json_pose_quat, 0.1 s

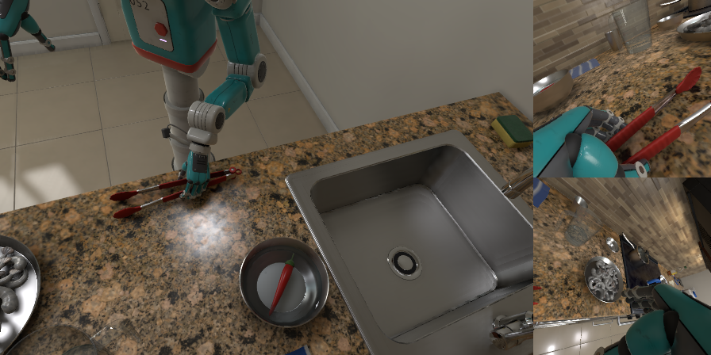R 362 12 305, 0 0 -100, 100 0 0, 63, tips 10 -8 81, 14 69 82, 3 70 83, -8 70 80, -19 69 68. L 311 195 18, 34 -36 -87, -74 -67 0, 30, tips 11 -8 81, 13 -49 82, 3 -47 82, -8 -46 80, -19 -43 72. Camera 612 463 632, -55 -16 -82, -40 91 9
{"right": {"position": [0.362, 0.012, 0.305], "rotation": [0.001, -0.707, -0.708, 0.001], "gripper": 0.063, "thumb": [0.010, -0.008, 0.081], "index": [0.014, 0.069, 0.082], "middle": [0.003, 0.070, 0.083], "ring": [-0.008, 0.070, 0.080], "little": [-0.019, 0.069, 0.068]}, "left": {"position": [0.311, 0.195, 0.018], "rotation": [0.102, 0.884, -0.390, 0.235], "gripper": 0.030, "thumb": [0.011, -0.008, 0.081], "index": [0.013, -0.049, 0.082], "middle": [0.003, -0.047, 0.082], "ring": [-0.008, -0.046, 0.080], "little": [-0.019, -0.043, 0.072]}}

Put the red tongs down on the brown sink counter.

{"right": {"position": [0.362, 0.011, 0.305], "rotation": [0.000, -0.707, -0.708, 0.001]}, "left": {"position": [0.311, 0.195, 0.019], "rotation": [0.102, 0.885, -0.390, 0.234], "gripper": 0.015, "thumb": [0.011, -0.010, 0.081], "index": [0.013, -0.047, 0.082], "middle": [0.003, -0.047, 0.083], "ring": [-0.008, -0.045, 0.080], "little": [-0.018, -0.043, 0.072]}}
